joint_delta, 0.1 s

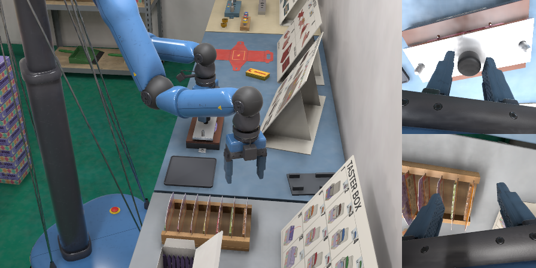R joints 62 24 87 0 -111 37, 307 -649 137, 0 0 -100, 99 -17 0, 77. L joints -57 29 68 -1 -97 3, 373 -225 78, 1 0 -100, 80 60 1, 42. Torso joints 755. Base. Camera -206 -1621 965, 31 78 -54, 93 -38 -1

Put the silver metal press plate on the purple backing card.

L500499503500498500508 B500500500
